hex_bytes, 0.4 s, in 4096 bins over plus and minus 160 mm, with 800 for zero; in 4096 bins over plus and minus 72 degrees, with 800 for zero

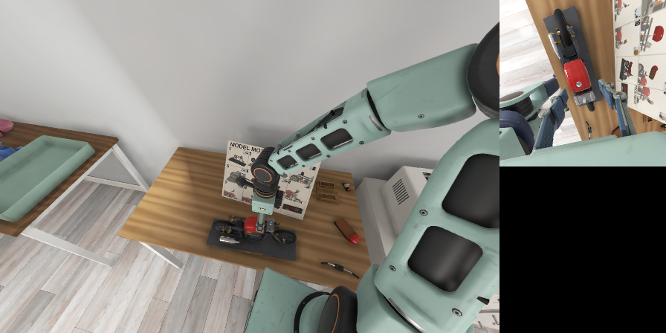R 45 592 273, 0 100 0, 22 0 98, 74. Base. Camera 804, 0 76 65, 100 0 0

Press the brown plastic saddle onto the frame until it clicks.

2D497F7CA80580B96D779800800800
